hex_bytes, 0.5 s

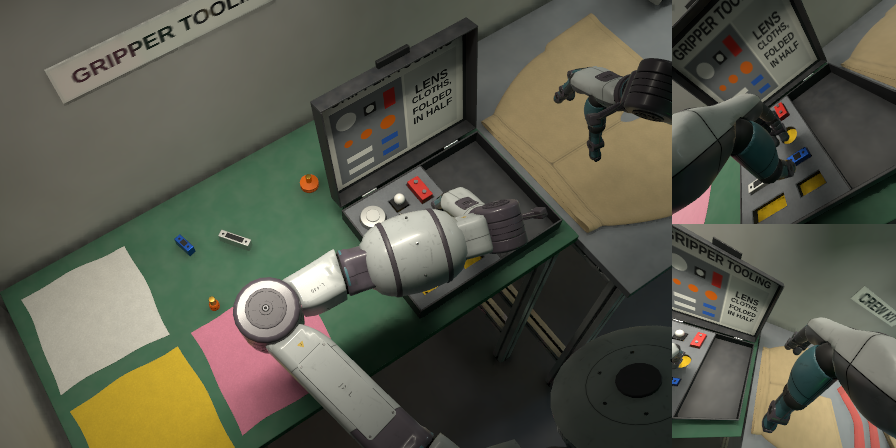R 417 1162 867, 0 100 0, -27 0 96, 119, tips 21 -14 152, 30 130 154, 6 130 155. L 201 1397 767, -4 100 1, 49 3 -87, 37, tips 21 -29 153, 30 -87 155, 6 -87 155. Base. Camera 1490, -4 87 49, 100 4 0

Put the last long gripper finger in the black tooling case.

8008008008008008000008008008008008008008008008003646BD7757BF84D9E3AF8800800800800800800800800800800800800
